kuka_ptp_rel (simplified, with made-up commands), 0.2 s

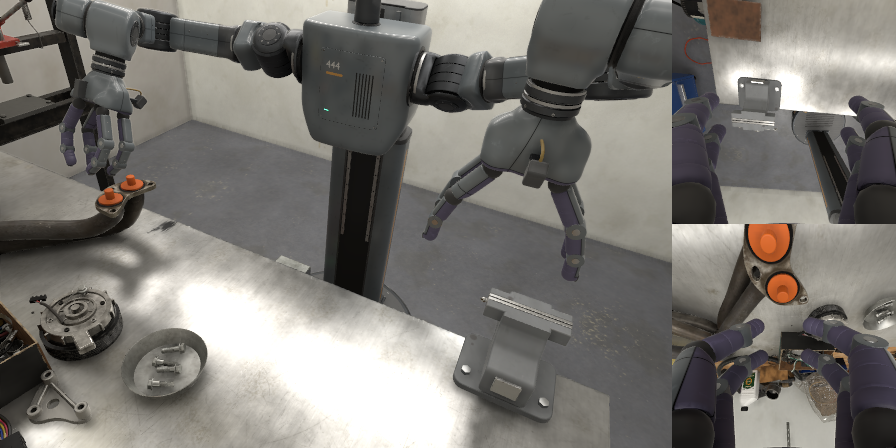R joints 53 89 -36 116 -98 83 126, 577 -379 228, 45 -5 -89, 16 99 3, 45, tips 22 -32 176, 22 32 175, -22 32 176, -22 -31 176. L joints 132 59 -117 75 -73 105 -77, 620 397 341, 0 0 -100, 0 -100 0, 151, tips 22 88 176, 22 -88 176, -22 -88 176, -22 88 176. Torso joints 651. Camera 1132 347 682, -76 -27 -59, -38 92 7

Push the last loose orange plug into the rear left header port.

R: PTP_REL {A1 1.42, A2 -1.33, A3 1.50, A4 -0.87, A5 0.37, A6 2.91, A7 -0.51}
R: GRIP(45.4)
